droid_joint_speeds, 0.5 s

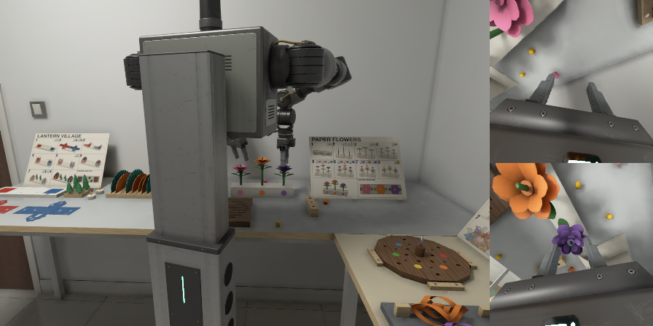R joints 92 15 -115 93 -65 1 81, 519 -129 160, 0 0 -100, 100 -5 0, 47. L joints 92 17 -121 92 -46 -13 -47, 593 107 153, 29 -17 -94, 50 87 0, 62. Torso joints 856. Base. Camera -741 -369 474, 92 32 -24, 32 -95 -1

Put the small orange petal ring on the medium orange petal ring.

[0.00, 0.40, -0.05, 0.29, 0.02, -0.13, -0.14, 0.58, 0.00, 0.00, 0.00, 0.00, 0.00, 0.00, 0.00, 0.43, 0.000, 0.000, 0.000, 0.000]
